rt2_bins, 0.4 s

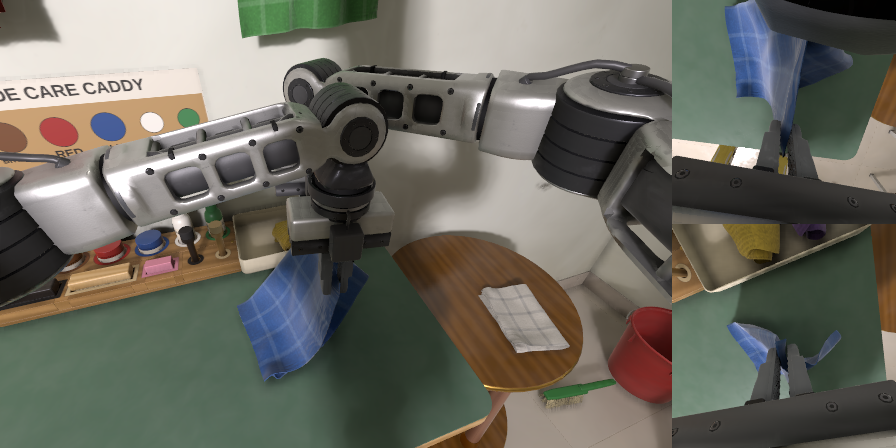R 536 -49 952, 0 6 -100, 5 -100 -6, 10. L 413 -63 952, 0 6 -100, 4 -100 -6, 10. Base. Head -10 37. Camera 126 -15 1265, 79 -14 -60, -17 -99 0

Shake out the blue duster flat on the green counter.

0 125 113 153 135 127 88 235 128 130 154 132 124 88 237 128 128 128 128 128
